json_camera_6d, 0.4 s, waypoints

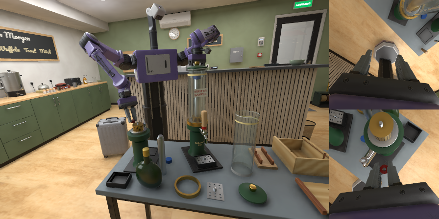R -174 55 803, 29 95 -7, -83 22 -51, 20. L 196 -205 899, 6 96 29, -95 15 -29, 60. Base. Camera 498, -7 -95 -29
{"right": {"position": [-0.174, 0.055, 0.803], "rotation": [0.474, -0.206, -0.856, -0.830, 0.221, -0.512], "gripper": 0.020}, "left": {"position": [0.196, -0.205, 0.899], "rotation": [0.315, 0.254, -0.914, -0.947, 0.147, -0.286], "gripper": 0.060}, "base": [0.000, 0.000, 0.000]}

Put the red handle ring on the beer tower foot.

{"right": {"position": [-0.123, 0.015, 0.816], "rotation": [0.403, -0.190, -0.895, -0.877, 0.200, -0.437], "gripper": 0.000}, "left": {"position": [0.196, -0.205, 0.898], "rotation": [0.315, 0.252, -0.915, -0.947, 0.147, -0.285], "gripper": 0.060}, "base": [0.000, 0.000, 0.001]}
